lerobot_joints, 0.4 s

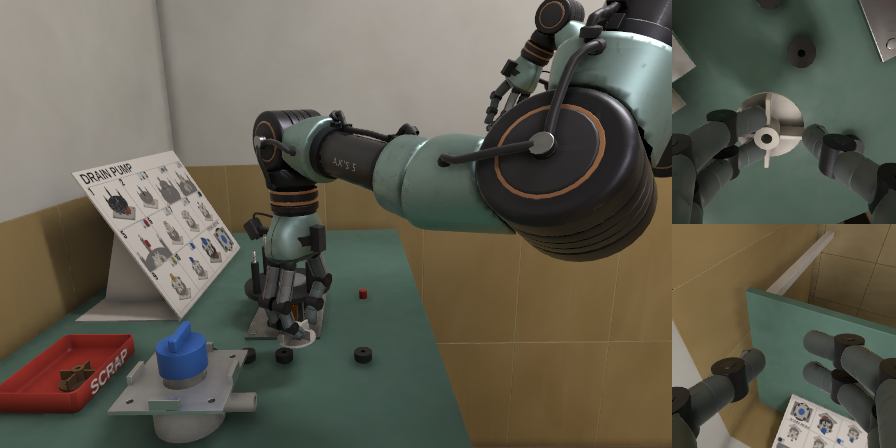R joints 13 -3 132 -3 -112 -146, 505 -231 312, 54 0 -84, -68 58 -44, 24, tips 0 -21 145, 12 20 146, -12 20 146. L joints 2 31 98 31 -98 105, 427 397 83, 1 0 -100, 19 -98 0, 22, tips 0 20 145, 12 -19 146, -12 -19 147. Torso joints 823. Base. Camera -8 730 349, 71 -66 -24, -68 -73 -3
{"right_j1.pos": 13.2, "right_j2.pos": -2.6, "right_j3.pos": 132.0, "right_j4.pos": -2.8, "right_j5.pos": -112.4, "right_j6.pos": -146.2, "right_grip.pos": 19, "right_thumb_x.pos": 0.0, "right_thumb_y.pos": -20.9, "right_thumb_z.pos": 145.5, "right_index_x.pos": 11.5, "right_index_y.pos": 20.3, "right_index_z.pos": 146.3, "right_middle_x.pos": -11.5, "right_middle_y.pos": 19.7, "right_middle_z.pos": 146.3, "left_j1.pos": 1.8, "left_j2.pos": 31.1, "left_j3.pos": 97.6, "left_j4.pos": 31.5, "left_j5.pos": -97.9, "left_j6.pos": 105.1, "left_grip.pos": 17, "left_thumb_x.pos": 0.0, "left_thumb_y.pos": 20.4, "left_thumb_z.pos": 145.1, "left_index_x.pos": 11.5, "left_index_y.pos": -18.6, "left_index_z.pos": 146.5, "left_middle_x.pos": -11.5, "left_middle_y.pos": -18.5, "left_middle_z.pos": 146.6, "t1.pos": 822.6, "forward.pos": 0.0, "left.pos": 0.0, "turn_left.pos": 0.0}

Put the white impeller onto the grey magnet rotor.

{"right_j1.pos": 13.2, "right_j2.pos": -2.5, "right_j3.pos": 132.1, "right_j4.pos": -2.7, "right_j5.pos": -112.4, "right_j6.pos": -146.1, "right_grip.pos": 19, "right_thumb_x.pos": 0.0, "right_thumb_y.pos": -21.6, "right_thumb_z.pos": 145.3, "right_index_x.pos": 11.5, "right_index_y.pos": 20.6, "right_index_z.pos": 146.2, "right_middle_x.pos": -11.5, "right_middle_y.pos": 20.1, "right_middle_z.pos": 146.4, "left_j1.pos": 18.3, "left_j2.pos": 19.7, "left_j3.pos": 94.4, "left_j4.pos": 20.6, "left_j5.pos": -112.1, "left_j6.pos": 73.5, "left_grip.pos": 6, "left_thumb_x.pos": 0.0, "left_thumb_y.pos": 8.0, "left_thumb_z.pos": 140.7, "left_index_x.pos": 11.5, "left_index_y.pos": -8.9, "left_index_z.pos": 143.5, "left_middle_x.pos": -11.5, "left_middle_y.pos": -7.9, "left_middle_z.pos": 142.9, "t1.pos": 822.5, "forward.pos": 0.2, "left.pos": 0.0, "turn_left.pos": 0.0}
